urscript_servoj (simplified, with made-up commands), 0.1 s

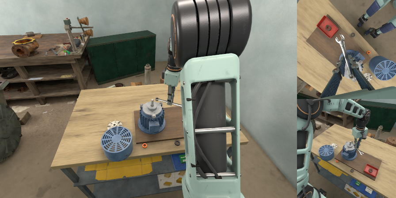R joints -11 25 -21 94 9 63 -74, 526 -49 242, 0 -1 -100, -87 49 0, 12. Torso joints 385. Base. Head -7 40. Camera 4 125 710, 76 -9 -65, -11 -99 0
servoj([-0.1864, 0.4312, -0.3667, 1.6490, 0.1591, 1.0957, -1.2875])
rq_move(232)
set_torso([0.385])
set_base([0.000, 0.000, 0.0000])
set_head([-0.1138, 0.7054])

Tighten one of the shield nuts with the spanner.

servoj([-0.2228, 0.3399, -0.2925, 1.7195, 0.0995, 1.1094, -1.4762])
rq_move(254)
set_head([-0.1131, 0.7036])
